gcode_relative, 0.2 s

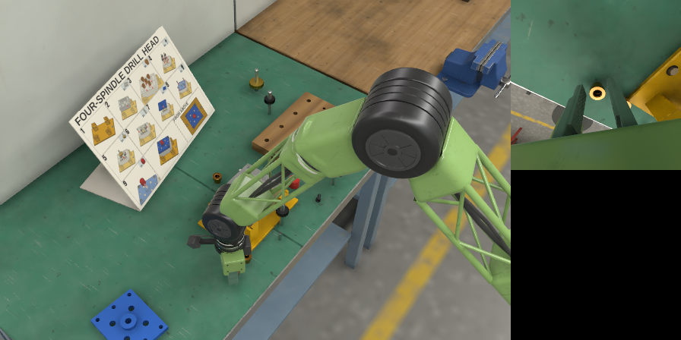R 834 112 14, 1 1 -100, 67 -75 0, 36. Base. Camera 426 695 1202, 33 -57 -75, -86 -51 0

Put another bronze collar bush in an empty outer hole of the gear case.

G91 G1 X0.1 Y0.1 Z0.0 A-0.3 B0.4 C0.0 S13.2
